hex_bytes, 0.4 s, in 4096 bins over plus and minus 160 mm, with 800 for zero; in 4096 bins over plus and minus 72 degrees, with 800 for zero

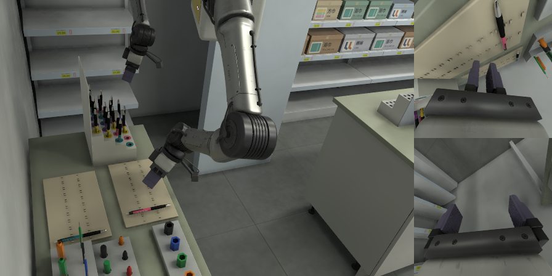R -229 728 1389, -31 95 0, -1 0 -100, 94. L -75 801 841, -52 81 -28, -18 -42 -89, 17. Base. Camera 871, 7 59 80, 99 -12 0

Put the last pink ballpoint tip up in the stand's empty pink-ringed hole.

8008008008008008000009B49988588C292D4A6D16800800800
